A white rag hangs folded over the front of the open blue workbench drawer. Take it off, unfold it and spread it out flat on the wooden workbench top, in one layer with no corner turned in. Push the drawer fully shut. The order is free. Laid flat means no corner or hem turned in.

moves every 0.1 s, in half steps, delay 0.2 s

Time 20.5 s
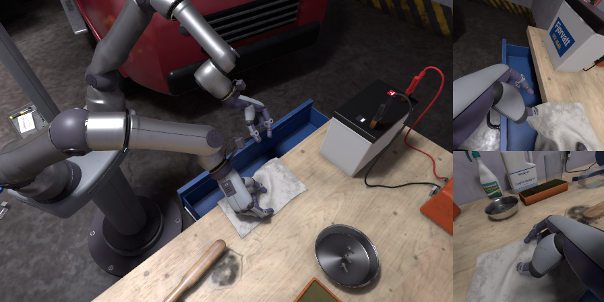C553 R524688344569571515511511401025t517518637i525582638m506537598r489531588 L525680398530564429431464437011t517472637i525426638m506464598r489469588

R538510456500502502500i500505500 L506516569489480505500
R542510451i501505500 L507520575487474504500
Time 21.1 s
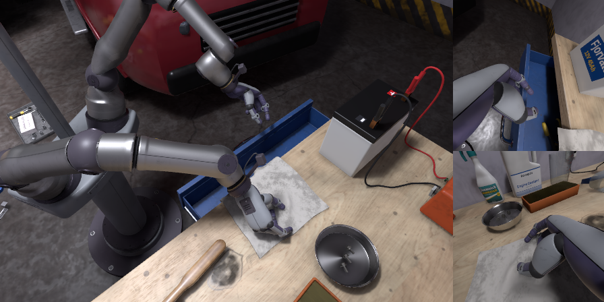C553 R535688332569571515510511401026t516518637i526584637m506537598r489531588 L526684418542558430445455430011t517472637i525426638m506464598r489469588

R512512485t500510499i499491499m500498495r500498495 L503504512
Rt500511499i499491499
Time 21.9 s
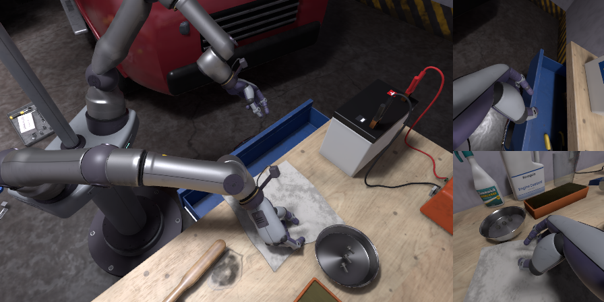C553 R543688323570570514509511401012t518527636i525576637m505534591r489528581 L528687428549555433456449426011t517472637i525426638m506464599r489469588

R500510500500498502500i500501501m500501504r500501503
R502510498500494502500i500502501m500501505r500501504
R505510495502490502500t498499500m500501504r500501504
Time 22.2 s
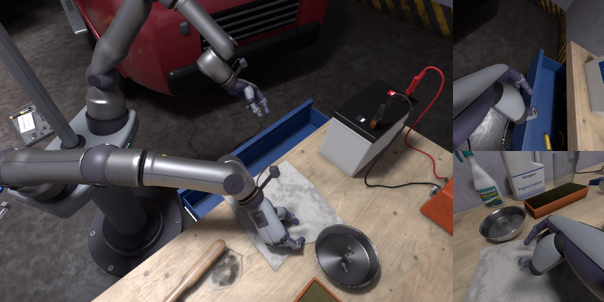C553 R543688323570570514509511401012t518527636i525576637m505533588r489528578 L528687428549555433456449426011t517472637i525426638m506464599r489469588

R505510495502490502500t498500500m500501503r500501504
R505510495500490502500m500501503
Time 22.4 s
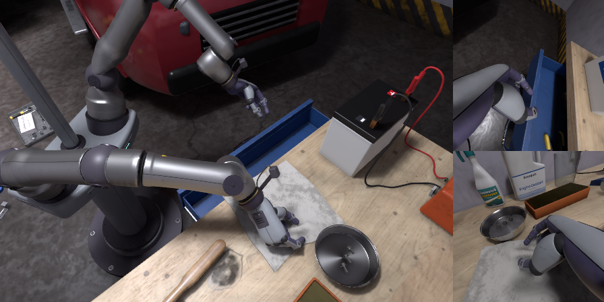C553 R543688323569570515511511401012t518526636i525576637m505534591r489529580 L528687428549555433456449426011t517472637i525426638m505464599r489469588

R505510495500488500500r500501503
R503510492502488500500
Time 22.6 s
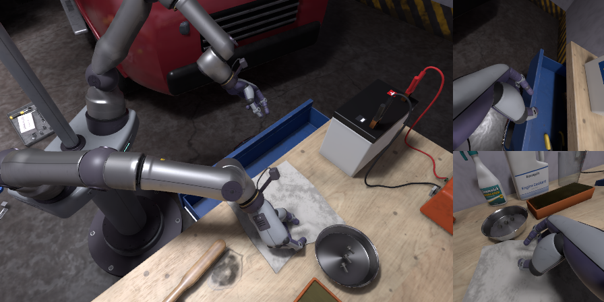C553 R544688322569570518514511402013t518525636i525576637m505535593r489529583 L528687428549555433456449426011t517472637i525426638m505464599r489469588

R503512494502490502500m500500501
R502512496500492502500
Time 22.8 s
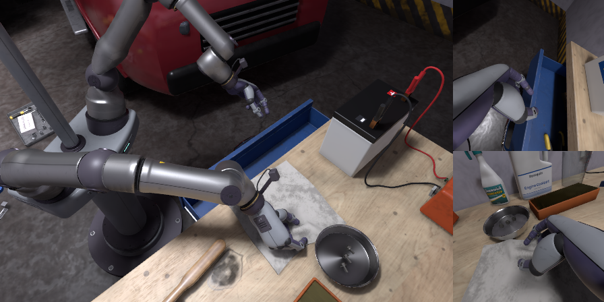C553 R544688322568570520517511402014t518525636i525576637m505535594r489530584 L528687428549555433456449426011t517472637i525426638m505464599r489469588

hold
Rr500500501
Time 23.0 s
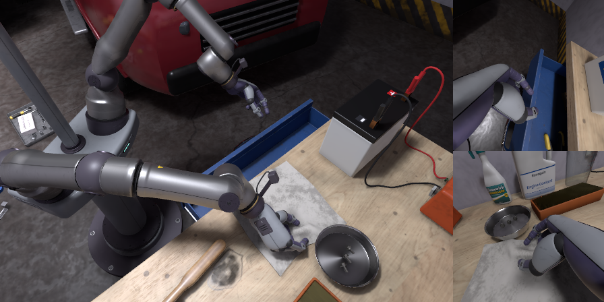C553 R544688321567570523522511403014t518525637i525576637m505535595r489530585 L528687428549555433456449426011t517472637i525426638m506464599r489469588

hold
R500510498m500501501
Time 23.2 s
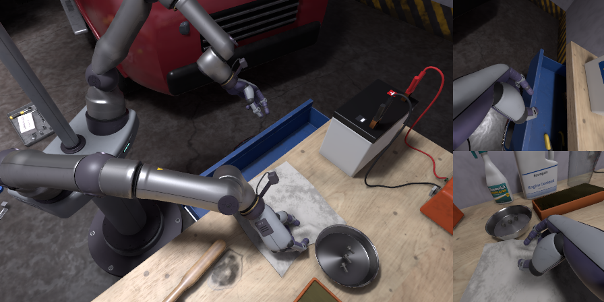C553 R544688321567570524524511403014t518525637i525576637m506535596r489530585 L528687428549555433456449426011t517472637i525426638m505464599r489469588

R500506498 L499510510498490500500
R500498498 L499524524492476501500
R500492500 L500532530490466501500
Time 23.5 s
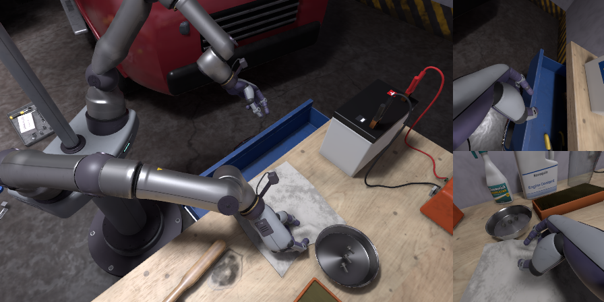C553 R544688321567570524524511403014t518525637i525576637m505535596r489530586 L528687428549555433456449426011t517472637i525426638m505464599r489469588

R500484500 L502536532490462501500
R500478500 L504536531488462503500
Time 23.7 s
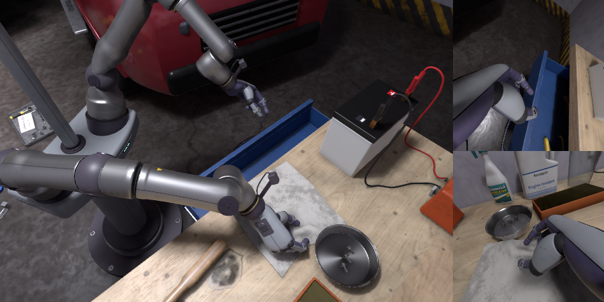C553 R544687321567571524524511403015t518525636i525577638m506536597r489530586 L528689431555553435462447424011t517472637i525426638m505464599r489469588

R500478500t500495500i500503500m500500502r500501502 L505538529488462503500
R500476500t500492500i501506500 L507542527490462501500
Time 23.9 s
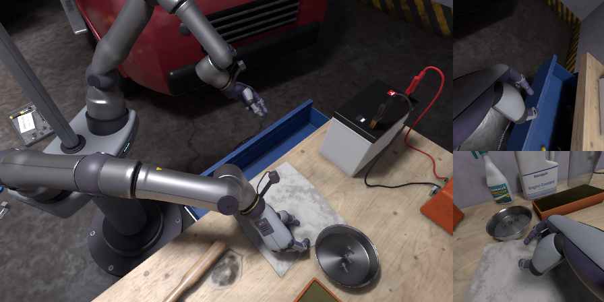C553 R544686321566571524524511403015t517526636i525578638m506536597r489530586 L528693434563551442473444422011t517472637i525426638m506464599r489469588

R500472500t500497500i500502500 L507546523490464501500
R494466501t500495500i500504500r500500501 L508552519492470501500
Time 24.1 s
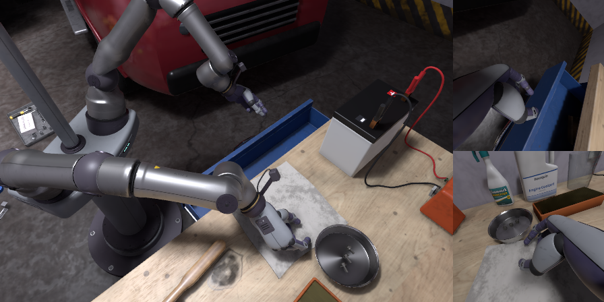C553 R544683321566571524524511403015t516525636i525579638m505536597r489530586 L529697438570549449485439422011t517472637i525426638m506464599r489469588

R484464502502502500500t500499500i500501500 L507556511494478501500
R471462505502506500500t500494500i500506500 L508558497496488501500
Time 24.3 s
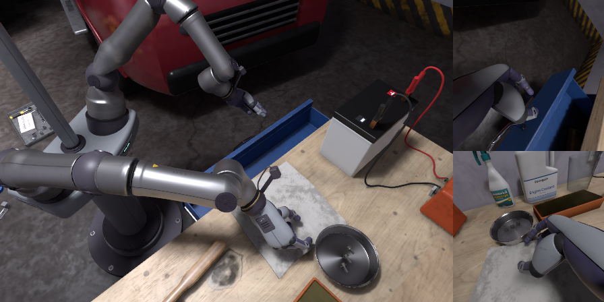C553 R544681321566571525524511403022t516520636i525582638m506536598r489531588 L530702441577547457496436423011t517472637i525426638m506464599r489469588

R459462505502508498500t500499500i500501500 L514560486
R445462507502510498500t500494500i500505500 L521552474
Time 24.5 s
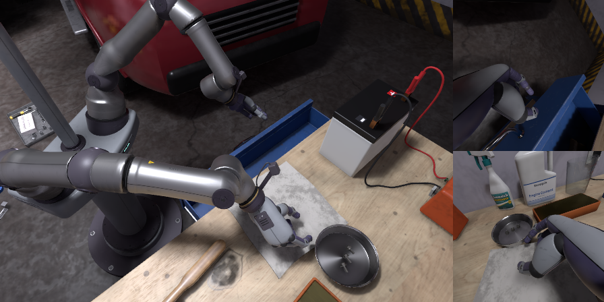C553 R543677321567570524523512403024t516519636i525583638m505536599r489531588 L531708443580547462502434424011t517472637i525426638m505464599r489469588

R432464510502514498500t500499500i500501500 L528534465
R420464514502516498500t500494500i500506500 L536514456502502500500
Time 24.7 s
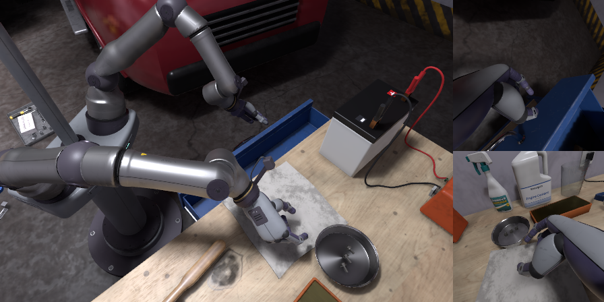C553 R539672322568570523520512403028t516517636i526586638m506536599r489531588 L533714441580547463504434425011t517472637i525426638m505464599r489469588

R410464513504518500500i500503500 L545504447502506500500
R402466514504518500500t500494500i500505500 L552500438500510500500
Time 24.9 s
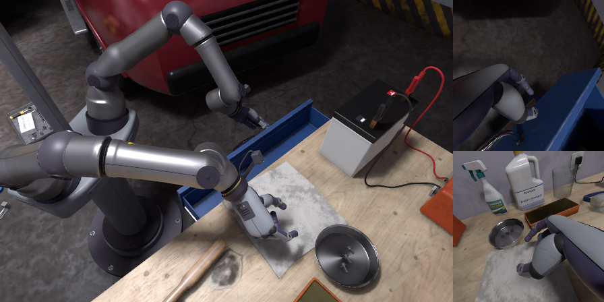C553 R531668323570569520515513402030t516515636i526587638m506536599r489531588 L536718438581547463504434425011t517472637i525426638m506464599r489469588

R397468516504520499500i500502500 L561502433500514500500t499508502
R393468517504520499500t500496500i500505500 L559500433500516500500t499508502
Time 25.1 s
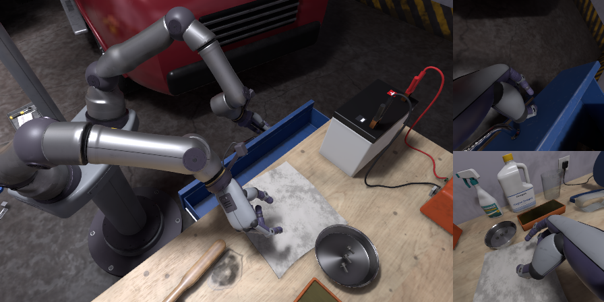C553 R522664324571568516509514401034t516513636i526590638m506536599r489531588 L540719433580547463503435424004t517465635i525426638m505464599r489469588

R393472517504520499500t500496500i500502500 L556498434500514500500t498509502
R393476515504520500500t500496500i500505500 L550498442498514500500t498509502
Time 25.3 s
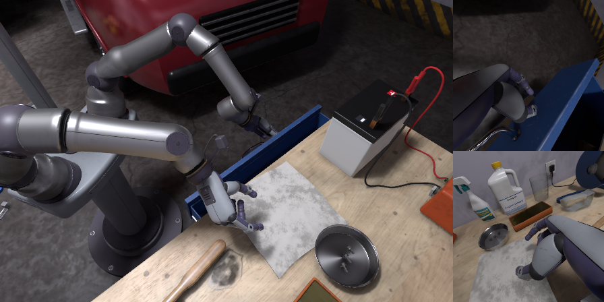C553 R511661325573567512502516401038t516510636i526592638m505536599r489531588 L546719425578547459500435424005t518466636i525426638m506464599r489469588

R393476515504522500500t500495500 L545498449498514498500t498509502
R406478515504520499500i500505500 L540498457500512498500t498509501
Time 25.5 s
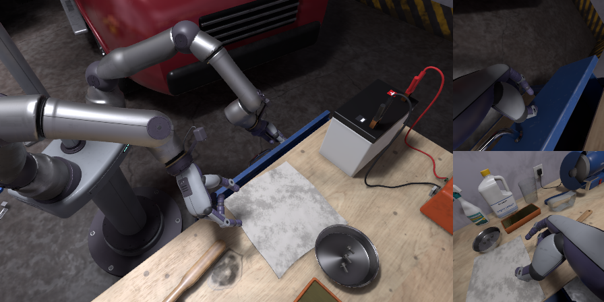C553 R499657327575566508495517402041t516508636i526594638m506536599r489531588 L552719418576548455496435424007t518468636i525426638m505464599r489469588

R430486512504514500500t500492500i501509500 L533500460500510500500
R459492507502508502500t500487500i501513500 L530500465500510500500
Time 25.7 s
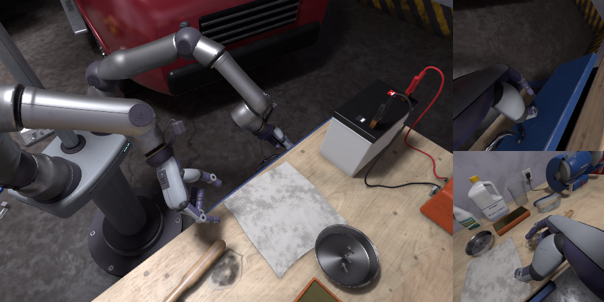C553 R487654329576565503487519403045t516505637i527596638m505536599r489531588 L557719412573547451492434425009t517471637i525426638m506464599r489469588

R484498502t500486499i501514499 L530500467500512498500
L528500469500510498500
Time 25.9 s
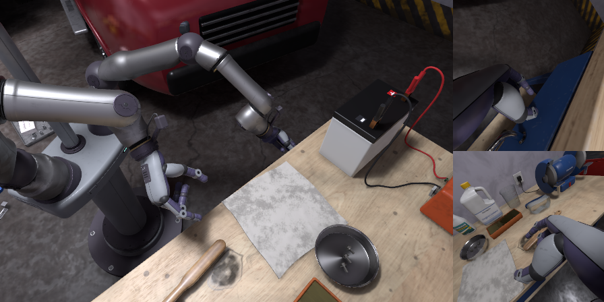C553 R479653330576565499482520404049t516502637i527600638m506536599r489531588 L561719408571547448489434425011t516473637i525426638m506464599r489469588

L524500473500506500500
Rt500498500i500502500 L517500480500504500500t499505500
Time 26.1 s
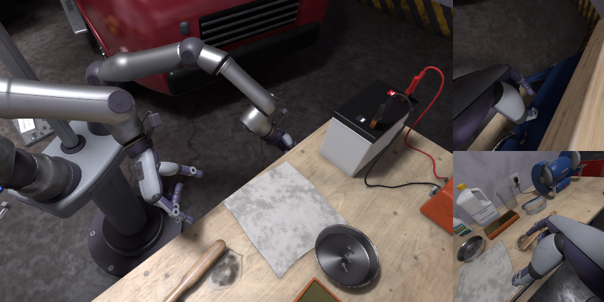C553 R477652330576565498481520404065t516492637i528610638m505536599r489531588 L564719404569547445486435426012t516473637i525426638m505464599r489469588

L512500485t500503500
L507500493t501498500
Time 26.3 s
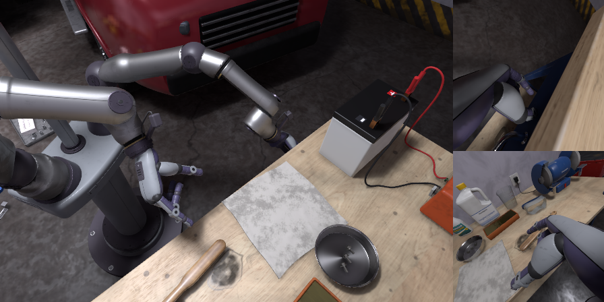C553 R477652330576565498481520404069t516489636i528613637m506536599r489531588 L566719402568547444484435426012t516473637i525426638m505464599r489469588

R500500500 Lt501495500
hold
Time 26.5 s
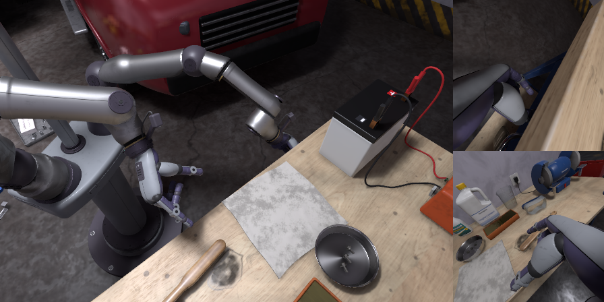C553 R477652330576565498481520404072t516487636i528615637m505536599r489531588 L568719399567547443483435426016t515477637i525426638m506464599r489469588

hold
L498500504i500499500
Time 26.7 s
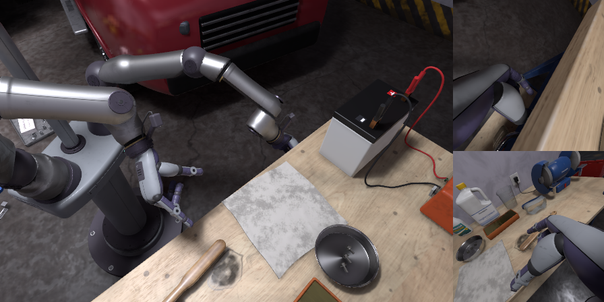C553 R477652330576565498481520404071t516488636i528615637m505536599r489531588 L568719399567547443483435426014t516475637i525426638m506464599r489469588

L481500524t500506500i500494500
L464496544t500502500i500497500
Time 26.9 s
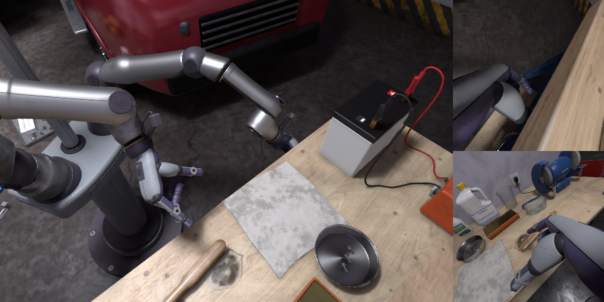C553 R477652330576565498481520404071t516488636i528615637m505536599r489531588 L568719399567547443483435426011t516473637i525426638m506464599r489469588

L459492551t500507500i500493500
L460490547t500501500i500499500
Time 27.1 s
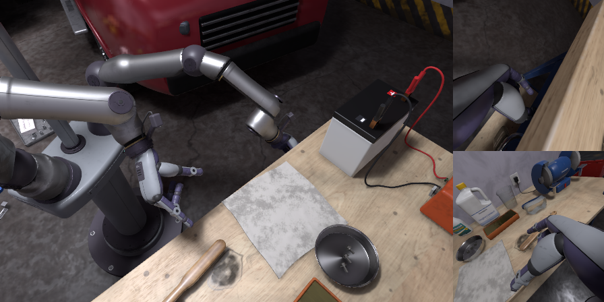C553 R477652330576565498481520404071t516488636i528615637m506536599r489531588 L566719401568547443483435426013t516473637i525424638m506464599r489469588

L462488544t500507500i500494500
L465482542t500510500i501490500
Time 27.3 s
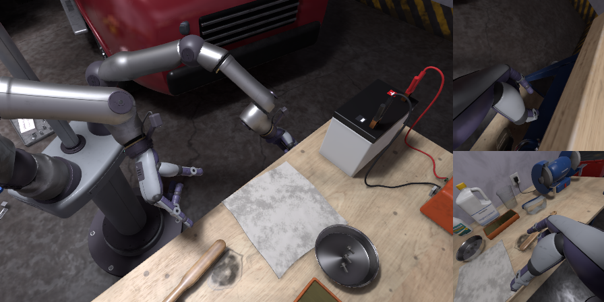C553 R477652330576565498481520404071t516488636i528615637m506536599r489531588 L563718405568547443483435426017t516476637i525422638m505464599r489469588

L471472541504502500500t500516500i501485500
L477460541510504501500t501518500i502483500
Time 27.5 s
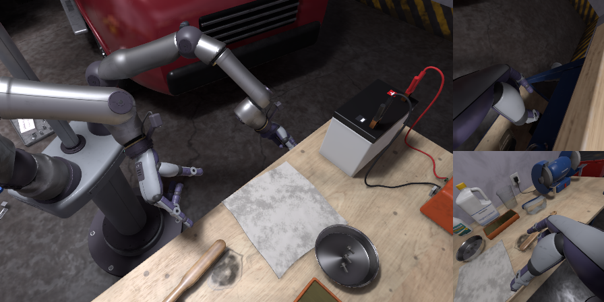C553 R477652330576565498481520404071t516488636i528615637m505536599r489531588 L558717411568547443483435426020t516478637i525419638m506464599r489469588

L481448542514504500500t501518500i502482500
L483438542518506498500t501518499i502482500
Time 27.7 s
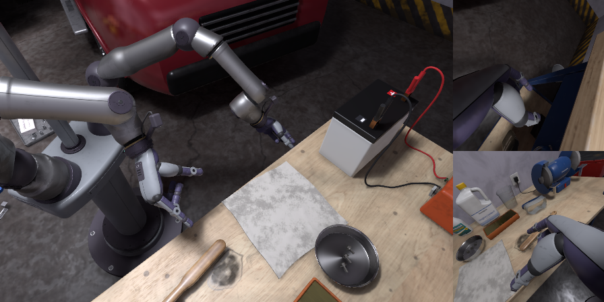C553 R477652330576565498481520404071t516488636i528615637m506536599r489531588 L554714416567547443482435426033t516487637i526411638m505464599r489469588

L487426541522508499500t500514498i501487499
L493418539522508499500i501492499
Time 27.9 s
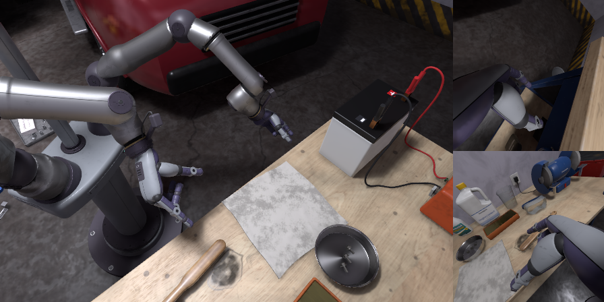C553 R477652330576565498481520404071t516488636i528615637m506536599r489531588 L552708421567550444481439423050t517498638i527400638m506464599r489469588

L495410538524508499500
L498410534526510499500
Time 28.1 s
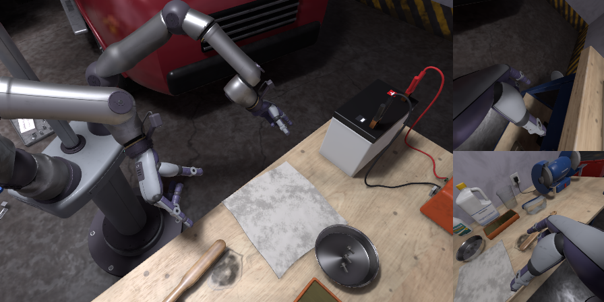C553 R477652330576565498481520404071t516488636i528615637m506536599r489531588 L551701425565554447478446419067t517509637i528388638m505464599r489469588

L500442520516506500500
L501480508506502499500
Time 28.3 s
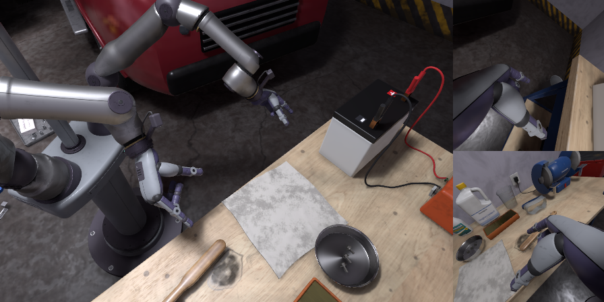C553 R477652330576565498481520404071t516488636i528615637m505536599r489531588 L550694429564557449476451416070t517512636i528386638m506464599r489469588

hold
hold
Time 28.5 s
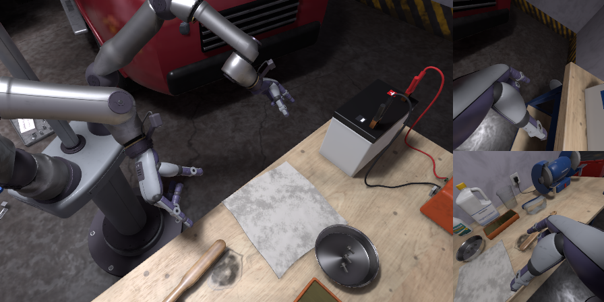C553 R477652330576565498481520404071t516488636i528615637m505536599r489531588 L550685432563561452473459413071t517512636i528386637m506464599r489469588

hold
hold
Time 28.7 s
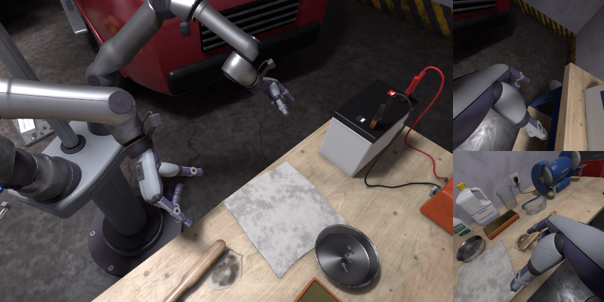C553 R477652330576565498481520404071t516488636i528615637m506536599r489531588 L550684433563562453472461412071t517512636i528386637m505464599r489469588

hold
hold
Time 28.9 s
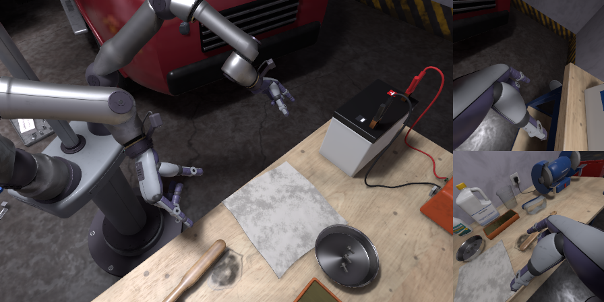C553 R477652330576565498481520404071t516488636i528615637m505536599r489531588 L550684433563561452472460412071t517512636i528386637m505464599r489469588

hold
hold
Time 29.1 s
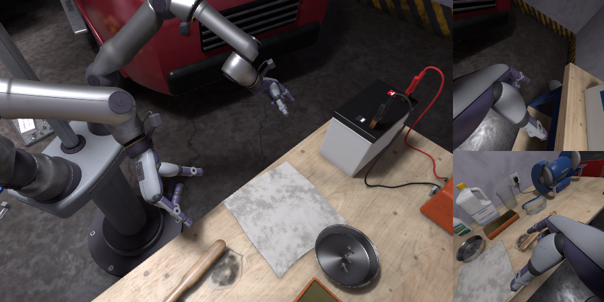C553 R477652330576565498481520404071t516488636i528615637m506536599r489531588 L550684433563561452472460412071t517512636i528386637m505464599r489469588

hold
hold
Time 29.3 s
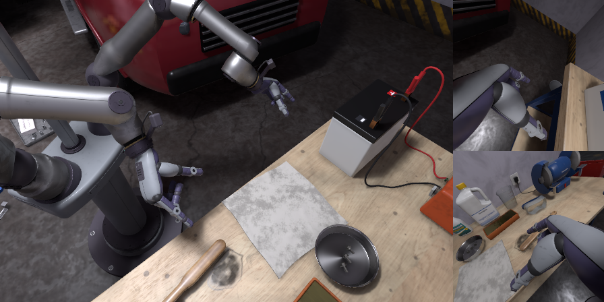C553 R477652330576565498481520404071t516488636i528615637m506536599r489531588 L550684433563561452472460412071t517512636i528386637m506464599r489469588

hold
hold
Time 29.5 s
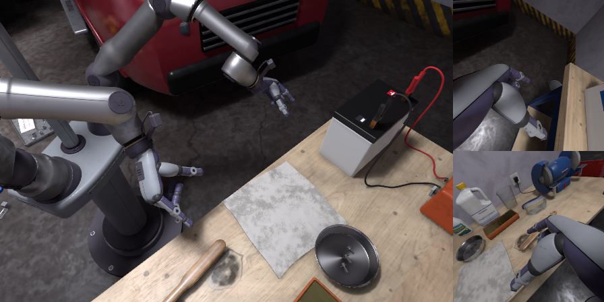C553 R477652330576565498481520404071t516488636i528615637m505536599r489531588 L550684433563561452472460412071t517512636i528386637m506464599r489469588

done
